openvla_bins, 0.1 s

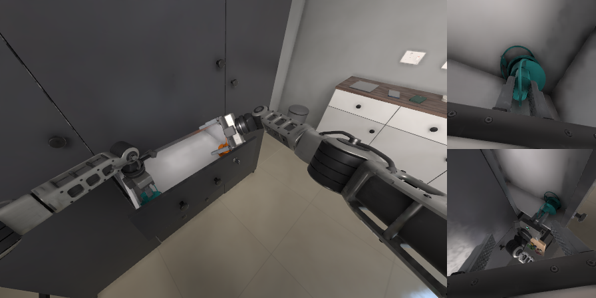R -55 -34 587, -89 35 30, 40 91 13, 94. L -301 167 615, 0 74 67, 78 42 -46, 24. Base. Head 6 42. Camera 623, 0 -74 -67

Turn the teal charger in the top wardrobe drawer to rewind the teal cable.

128 128 128 128 128 128 218 128 128 128 128 128 128 0 128 128 128 128 128
